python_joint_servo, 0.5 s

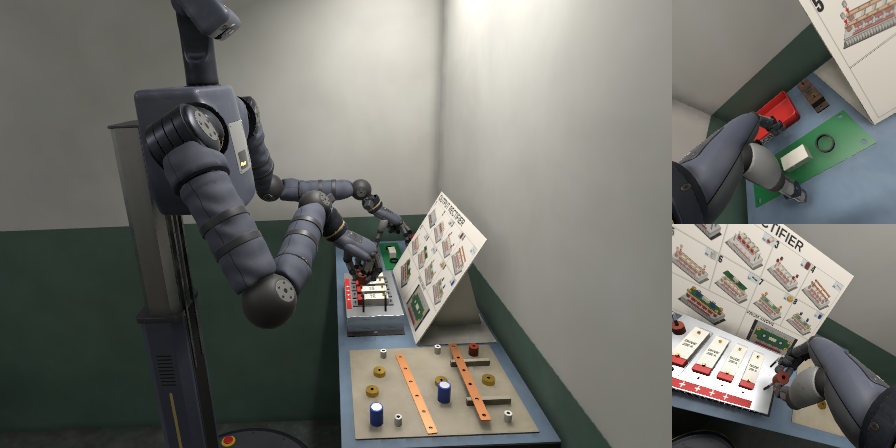R joints 29 26 -69 126 3 -96 81, 395 -32 995, 0 14 -99, 99 -11 -1, 13, tips 14 33 124, 24 60 125, 5 62 124, -10 43 56, -22 42 51. L joints 2 39 -2 88 38 -52 2, 516 433 898, 0 0 -100, -100 -3 0, 94, tips 15 8 124, 24 -101 125, 6 -101 125, -10 -40 66, -22 -39 60. Torso joints 868. Base. Camera 369 -1039 1475, -3 95 -32, 100 2 -4
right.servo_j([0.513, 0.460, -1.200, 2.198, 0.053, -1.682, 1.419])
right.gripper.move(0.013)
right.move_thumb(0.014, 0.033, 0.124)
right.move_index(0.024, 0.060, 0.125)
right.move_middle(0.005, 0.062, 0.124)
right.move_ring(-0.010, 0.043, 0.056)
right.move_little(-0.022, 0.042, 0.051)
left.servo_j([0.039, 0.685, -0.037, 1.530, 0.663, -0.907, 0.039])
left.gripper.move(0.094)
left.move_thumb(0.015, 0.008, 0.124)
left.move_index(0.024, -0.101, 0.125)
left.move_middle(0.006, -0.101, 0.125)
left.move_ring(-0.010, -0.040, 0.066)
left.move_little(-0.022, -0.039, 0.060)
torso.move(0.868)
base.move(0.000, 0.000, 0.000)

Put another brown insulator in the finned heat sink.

right.servo_j([0.502, 0.449, -1.204, 2.181, 0.029, -1.695, 1.437])
right.gripper.move(0.000)
right.move_thumb(0.016, 0.046, 0.119)
right.move_index(0.023, 0.054, 0.123)
right.move_middle(0.005, 0.056, 0.122)
right.move_little(-0.021, 0.041, 0.051)
left.servo_j([0.039, 0.685, -0.037, 1.531, 0.663, -0.907, 0.039])
left.move_middle(0.006, -0.102, 0.125)
left.move_ring(-0.010, -0.040, 0.065)
left.move_little(-0.021, -0.039, 0.059)
base.move(0.000, 0.000, -0.001)
